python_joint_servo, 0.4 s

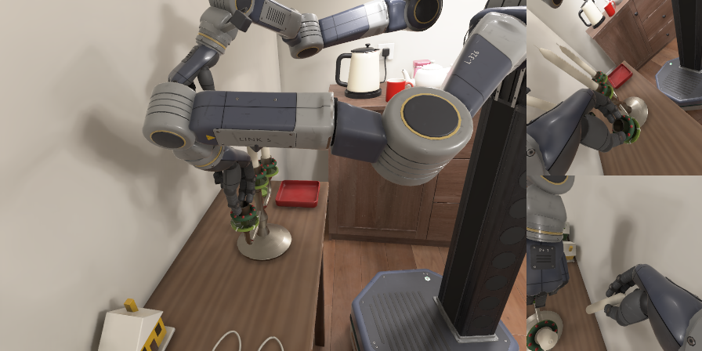R joints -9 86 -60 49 51 -75 25, 631 122 1103, 0 0 -100, 89 46 0, 11, tips 15 32 125, 24 58 125, 6 58 126, -10 41 61, -21 40 55. L joints 34 72 -60 45 93 -104 -98, 552 241 970, 0 -1 -100, 32 95 -1, 23, tips 15 -27 125, 24 -65 125, 7 -64 126, -10 -40 66, -21 -39 60. Torso joints 619. Base. Camera 465 731 1288, 7 -88 -48, -99 -2 -11
right.servo_j([-0.156, 1.497, -1.055, 0.861, 0.885, -1.310, 0.433])
right.gripper.move(0.011)
right.move_thumb(0.015, 0.032, 0.125)
right.move_index(0.024, 0.058, 0.125)
right.move_middle(0.006, 0.058, 0.126)
right.move_ring(-0.010, 0.041, 0.061)
right.move_little(-0.021, 0.040, 0.055)
left.servo_j([0.596, 1.248, -1.052, 0.790, 1.628, -1.808, -1.704])
left.gripper.move(0.023)
left.move_thumb(0.015, -0.027, 0.125)
left.move_index(0.024, -0.065, 0.125)
left.move_middle(0.007, -0.064, 0.126)
left.move_ring(-0.010, -0.040, 0.066)
left.move_little(-0.021, -0.039, 0.060)
torso.move(0.619)
base.move(0.000, 0.000, 0.000)

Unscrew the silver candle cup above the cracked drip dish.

right.servo_j([-0.154, 1.499, -1.054, 0.864, 0.886, -1.313, 0.434])
right.gripper.move(0.000)
right.move_thumb(0.015, 0.036, 0.124)
right.move_index(0.023, 0.056, 0.125)
right.move_middle(0.006, 0.056, 0.125)
left.servo_j([0.806, 1.108, -1.047, 1.168, 1.508, -1.527, -1.106])
left.gripper.move(0.005)
left.move_thumb(0.016, -0.042, 0.121)
left.move_index(0.023, -0.060, 0.124)
left.move_middle(0.006, -0.060, 0.123)
left.move_ring(-0.010, -0.040, 0.063)
left.move_little(-0.020, -0.039, 0.057)
